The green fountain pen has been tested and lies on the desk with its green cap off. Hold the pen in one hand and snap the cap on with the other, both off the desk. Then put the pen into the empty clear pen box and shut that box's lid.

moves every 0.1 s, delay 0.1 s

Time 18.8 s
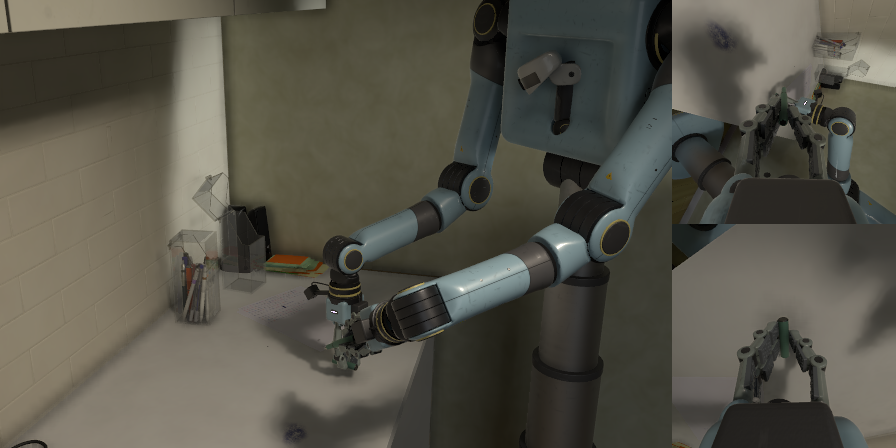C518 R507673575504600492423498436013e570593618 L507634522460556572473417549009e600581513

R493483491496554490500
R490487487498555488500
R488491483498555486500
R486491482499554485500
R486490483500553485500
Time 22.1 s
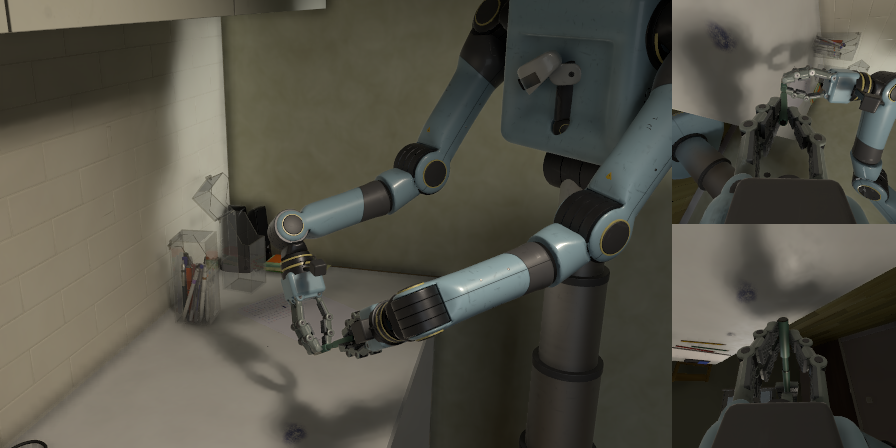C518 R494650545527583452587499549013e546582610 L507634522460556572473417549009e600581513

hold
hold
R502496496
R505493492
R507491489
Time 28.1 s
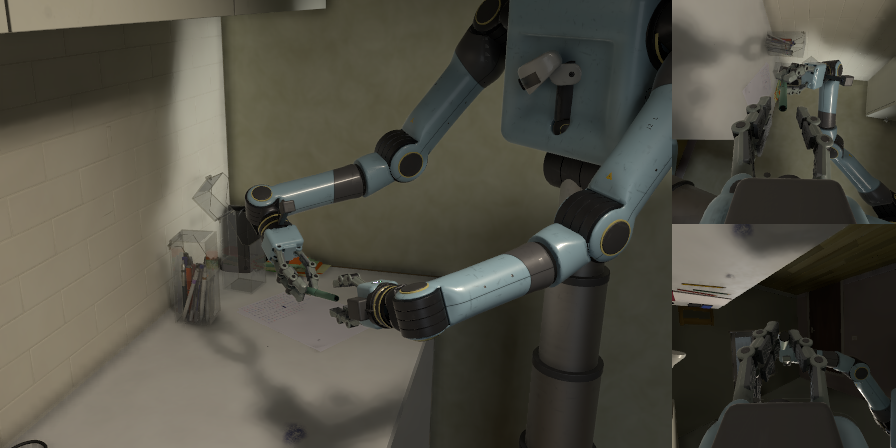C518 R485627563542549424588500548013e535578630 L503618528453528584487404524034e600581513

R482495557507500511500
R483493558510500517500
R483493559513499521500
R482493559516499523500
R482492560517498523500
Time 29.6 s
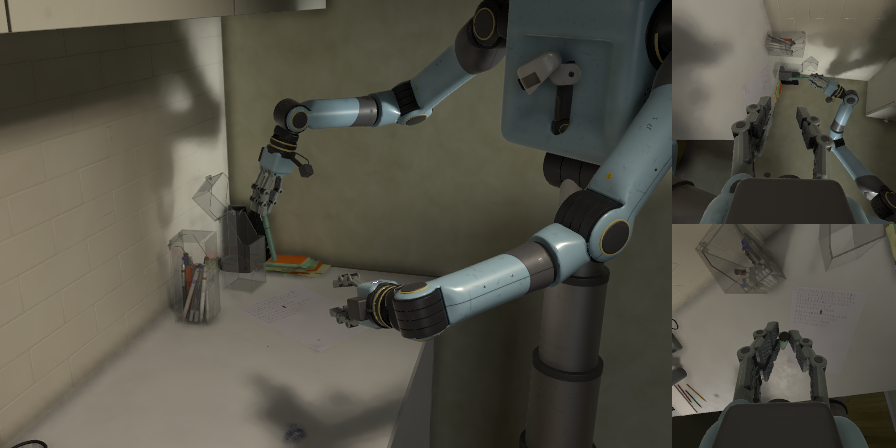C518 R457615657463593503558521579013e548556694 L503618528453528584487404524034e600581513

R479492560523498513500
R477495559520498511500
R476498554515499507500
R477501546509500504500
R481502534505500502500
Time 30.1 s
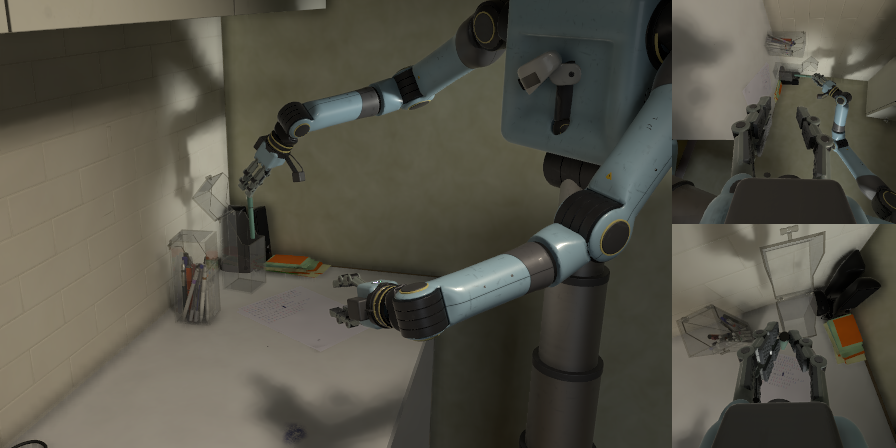C518 R444612689446578532552501586013e548552697 L503618528453528584487404524034e600581513

R487502522
R494501512500501501500
hold
R501501501
hold
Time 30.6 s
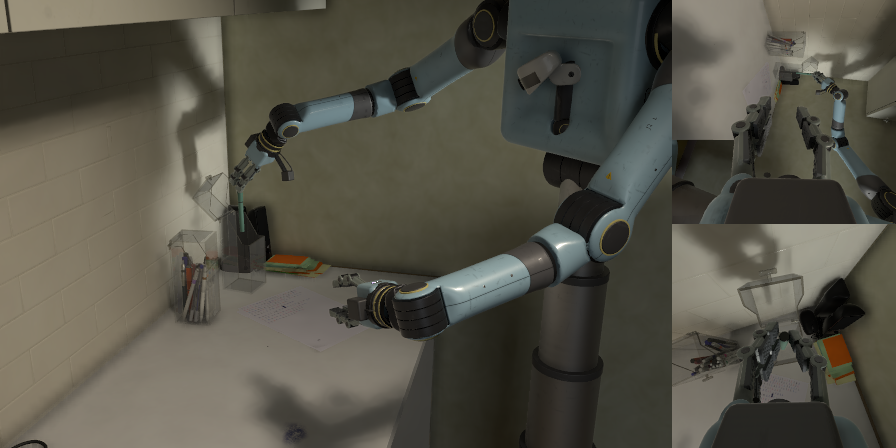C518 R440613695445577533552501585013e547552696 L503618528453528584487404524034e600581513

hold
hold
R501503500500501499500
R501508500
R501517499501501500500
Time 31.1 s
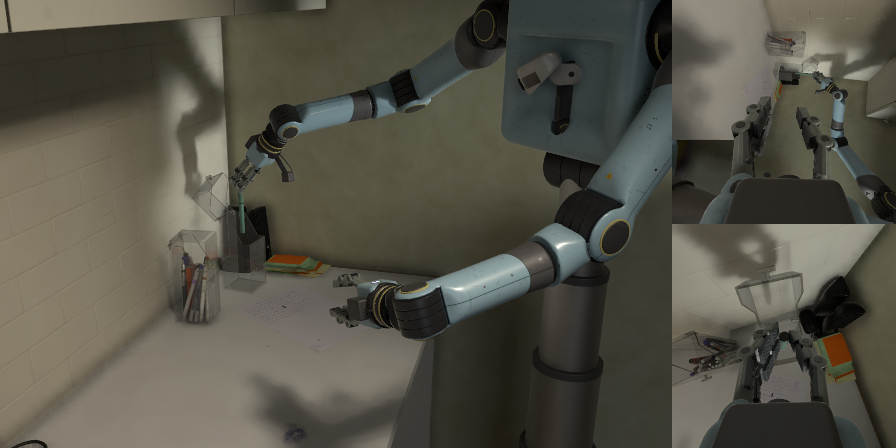C518 R440615695446577533553500585013e547554694 L503618528453528584487404524034e600581513

R501524499
R502528499
R502530499
R502531499
R502531499
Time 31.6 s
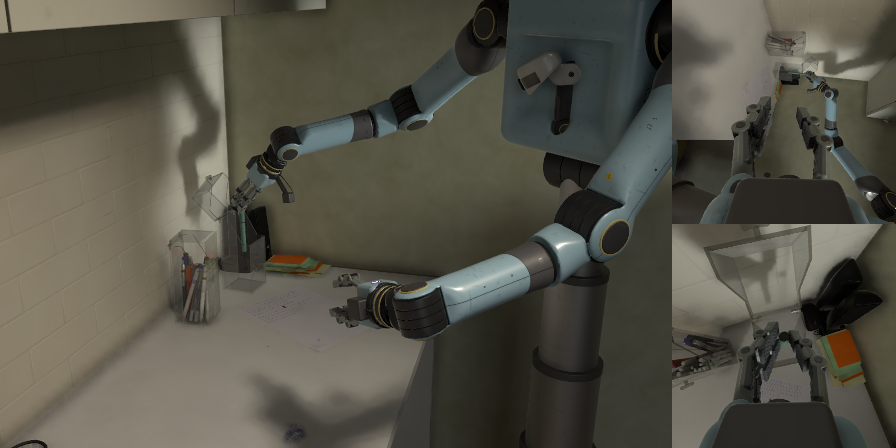C518 R441630695446577534553500585013e548564686 L503618528453528584487404524034e600581513

R501531500
R501531500
R501529500
R500525500
R501518500
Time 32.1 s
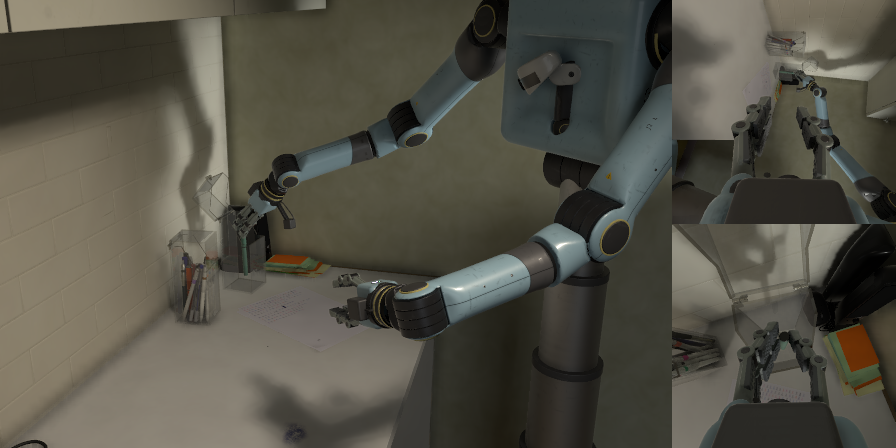C518 R441646695446577534553500585013e546571676 L503618528453528584487404524034e600581513

R501511499
R501505499
hold
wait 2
R500500501
R500501501
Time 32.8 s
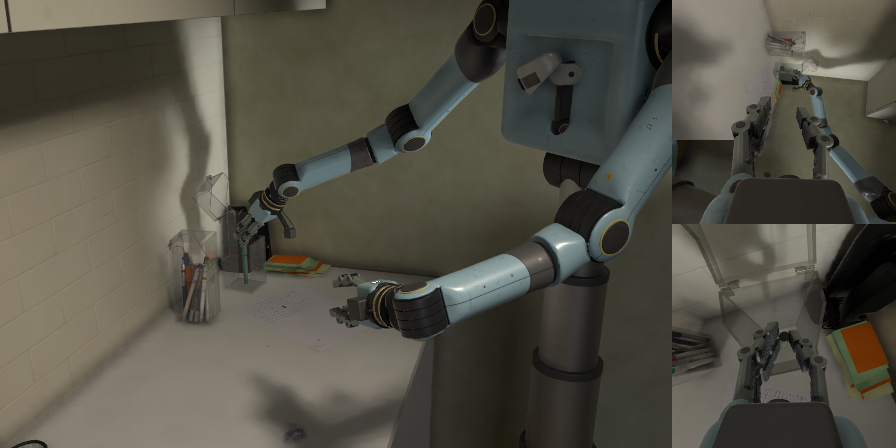C518 R441649695446577534553500585013e545572673 L503618528453528584487404524034e600581513

R500503501
R500504500
R500505500
R501505500
R501499500
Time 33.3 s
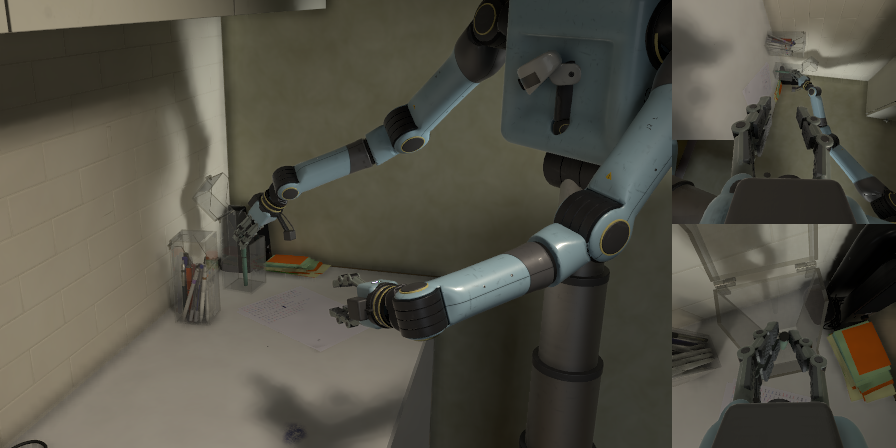C518 R441651695445576535553500585013e544573672 L504618528453527584487404524035e600581513

hold
hold
hold
hold
hold
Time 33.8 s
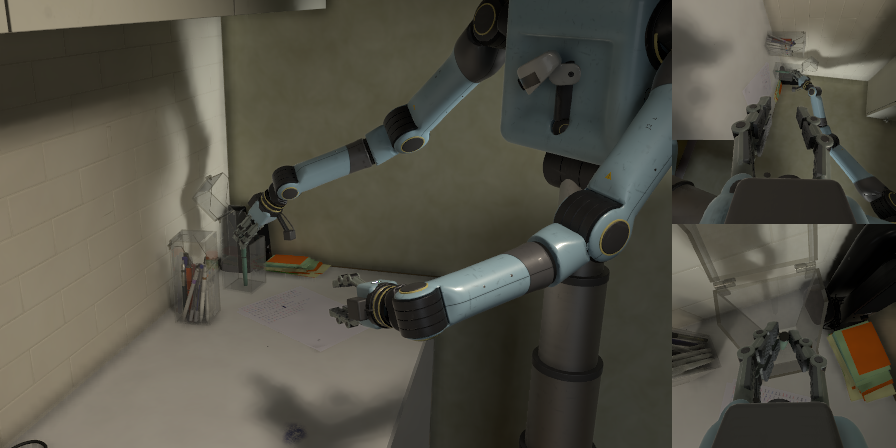C518 R441650695446577534553500585013e544573672 L503618528453528584487404524034e600581513

hold
R501500500500500500510
R501500500500500500508
hold
hold
R502496500
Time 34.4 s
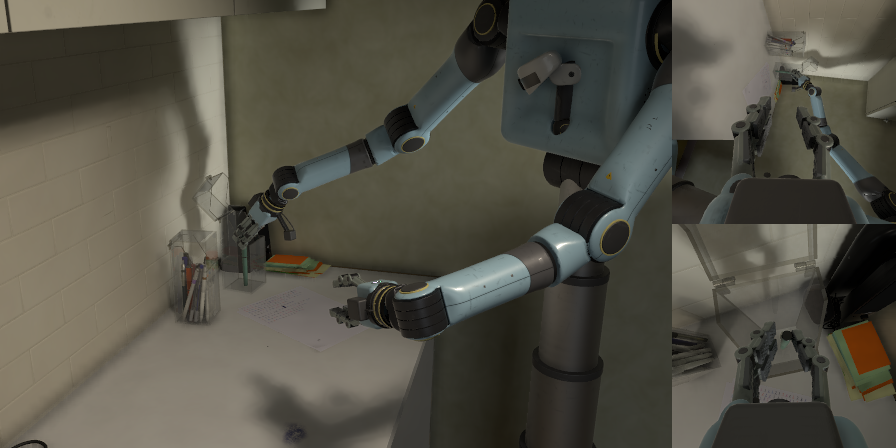C518 R441651695446577534553500585021e544573672 L503618528453528584487404524034e600581513

R505486499
R508474497
R508462497500499500500
R504454498500498501500
R494450501500496502500
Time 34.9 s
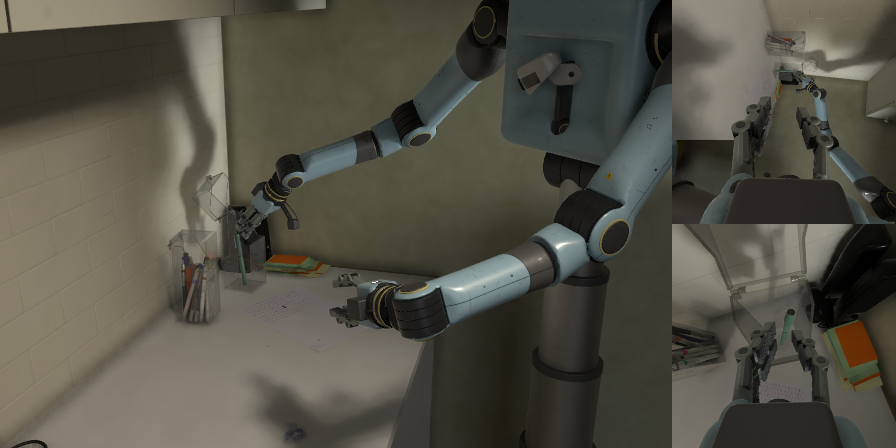C518 R444638694445576534553500585021e550567685 L503618528453527584487404524034e600581513

R485450504501495502540
R481449506501494502540
R481451507501493503540
R482456506501493503540
R483466506502494503540
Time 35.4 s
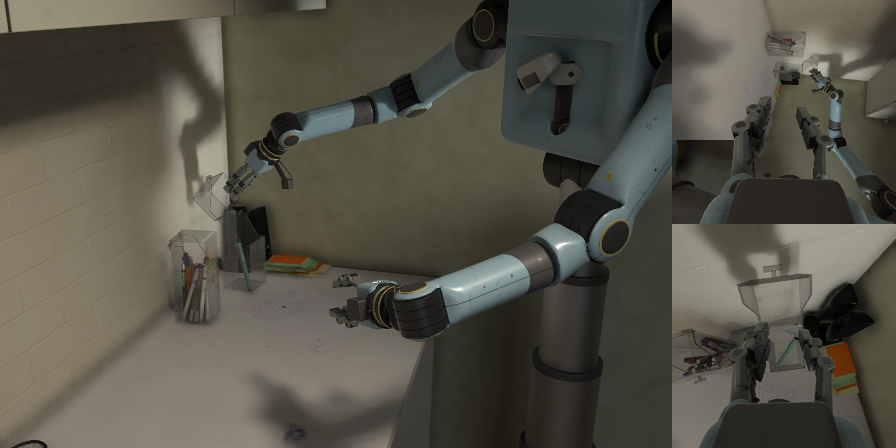C518 R435610697438573529543501590060e547551696 L503618528453528584487404524034e600581513

R485482505501495503540
R490496504501497502530
R495500502
hold
hold
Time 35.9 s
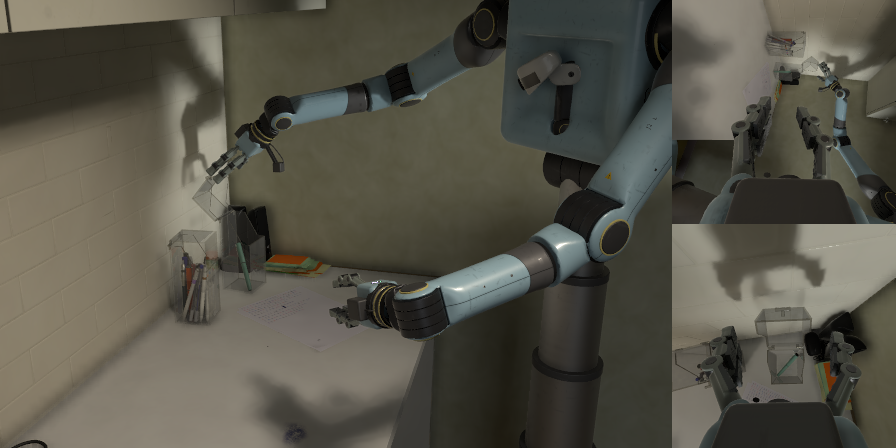C518 R430606699435571527538500592104e545550696 L503618528453528584487404524034e600581513

R494505503501499502500
R487510505502499505500
R482514506503500509500
R480514507504500511500
R483513506505499511500
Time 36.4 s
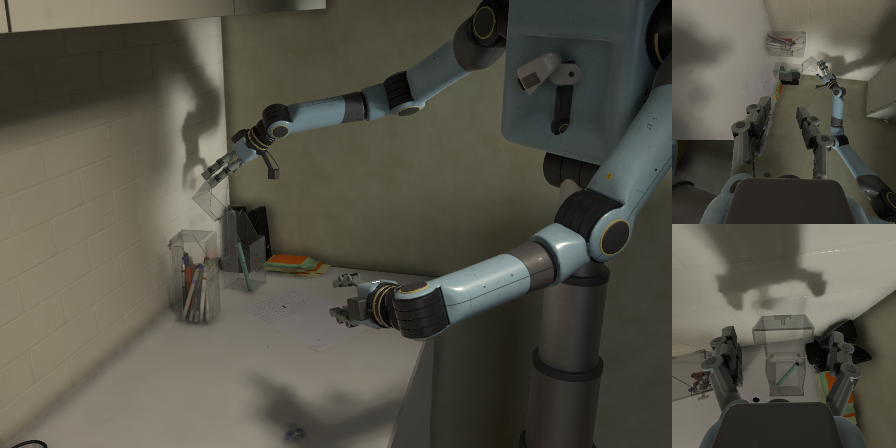C518 R424611701429564528537500593104e543558688 L503618528453528584487404524034e600581513

R487510504504499509500
R493506502502500506500
R498501501501500503500
hold
R501498500500500500479
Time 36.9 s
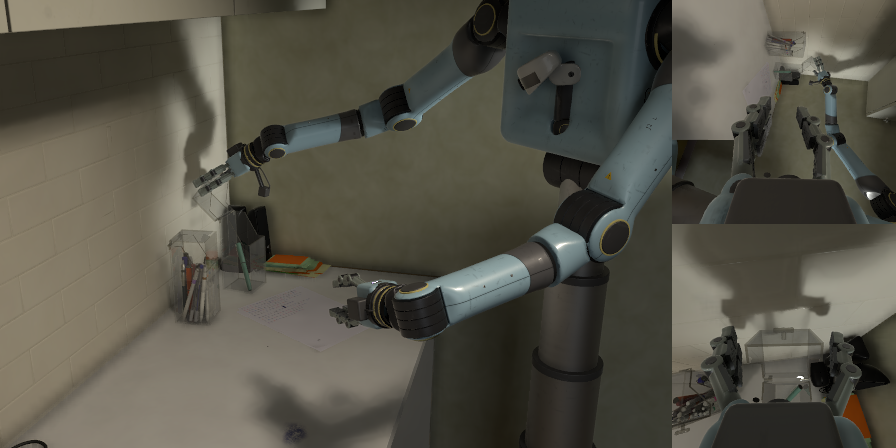C518 R420614703422554531536500593104e541562683 L503618528453528584487404524034e600581513

R500499500
hold
hold
hold
hold
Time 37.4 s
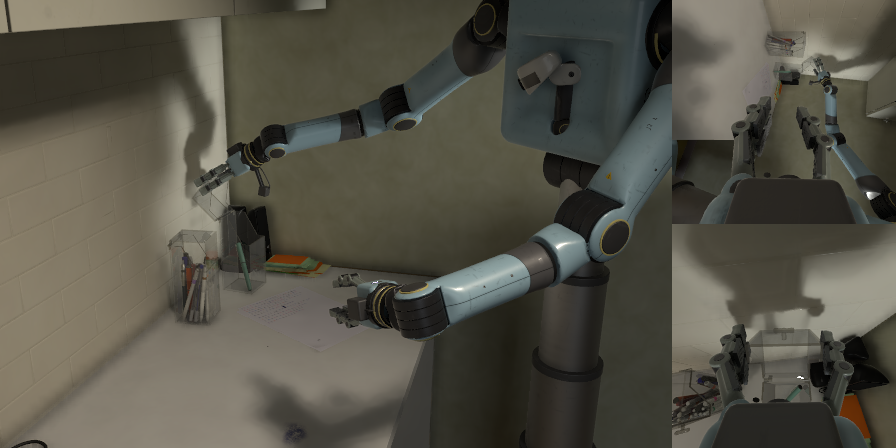C518 R420614703422555531537500593085e541562683 L503618528453528584487404524034e600581513

R500500500500500500494
hold
hold
hold
hold
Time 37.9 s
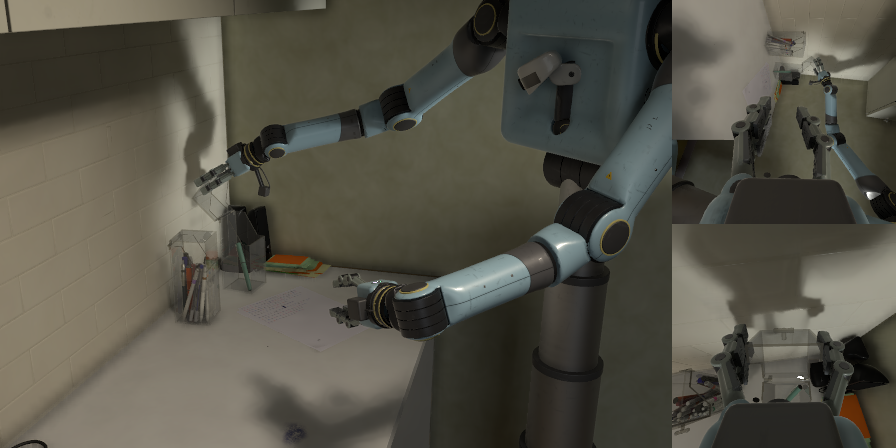C518 R420614703422555531537500593084e541562683 L503618528453528584487404524034e600581513

R503498499502500503500
R506497498503500508500
R510496497506500514500
R514495495507500518500
R516497494507500518500
